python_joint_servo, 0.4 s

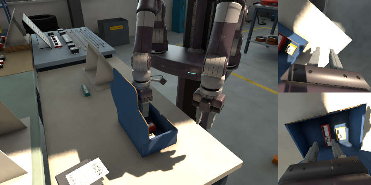R joints -24 36 17 89 -1 38 54, 460 -15 913, 1 -1 -100, 49 87 -1, 44. L joints 8 36 -7 122 1 30 -8, 420 236 939, -1 -1 -100, 0 100 -1, 32. Torso joints 708. Base. Camera 996 377 1404, -68 -52 -52, -59 81 -3
right.servo_j([-0.416, 0.620, 0.304, 1.552, -0.018, 0.662, 0.939])
right.gripper.move(0.044)
left.servo_j([0.133, 0.623, -0.116, 2.121, 0.009, 0.522, -0.142])
left.gripper.move(0.032)
torso.move(0.708)
base.move(0.000, 0.000, 0.000)

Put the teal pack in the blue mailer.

right.servo_j([-0.309, 0.386, 0.407, 1.834, -0.146, 0.536, 1.228])
right.gripper.move(0.080)
